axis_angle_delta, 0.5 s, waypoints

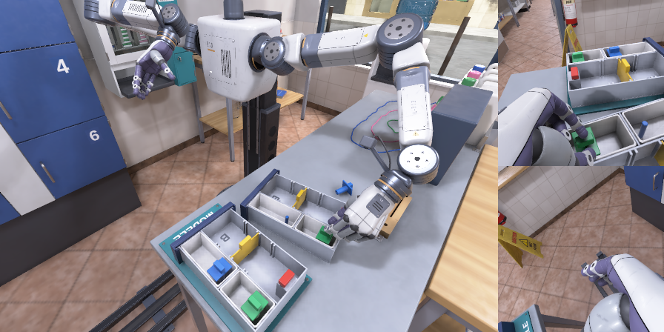R 431 39 1171, 40 73 -56, 67 -64 -36, 96, tips 15 -12 123, 21 106 124, 4 106 125, -13 107 122, -28 104 102. L 376 613 959, 11 -49 -86, -99 -14 -4, 5, tips 15 -31 124, 17 -59 123, 7 -43 74, -10 -40 66, -21 -39 59. Base. Camera 767 710 1424, -58 -52 -62, -67 75 -1

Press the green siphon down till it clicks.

right position: 0.2 0.5 0.0; rotation: -0.89 0.46 0.02 0.3
left position: -0.4 0.0 0.3; rotation: -0.16 0.96 -0.22 2.0; gripper: 1.2; thumb: 0.0 0.0 0.0; index: -0.4 -1.3 0.4; middle: 0.0 0.0 0.0; ring: 0.0 0.0 0.0; little: 0.0 0.0 0.0
base: 0.0 0.0 -0.1
